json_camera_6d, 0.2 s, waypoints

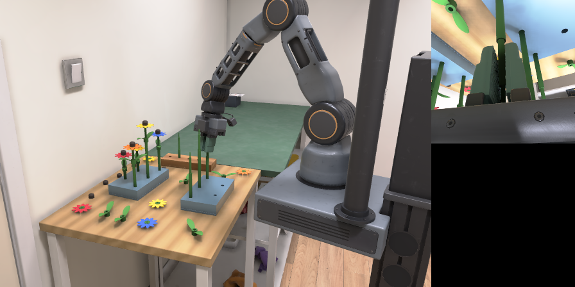R -29 15 1220, -15 98 14, 79 20 -58, 9. Base. Camera 544, 1 -95 -31
{"arm": {"position": [-0.029, 0.015, 1.220], "rotation": [0.596, -0.021, 0.803, 0.789, 0.201, -0.580], "gripper": 0.009}, "base": [0.000, 0.000, 0.000]}

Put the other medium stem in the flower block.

{"arm": {"position": [-0.029, 0.015, 1.220], "rotation": [0.596, -0.021, 0.803, 0.789, 0.200, -0.581], "gripper": 0.018}, "base": [0.000, 0.000, 0.000]}
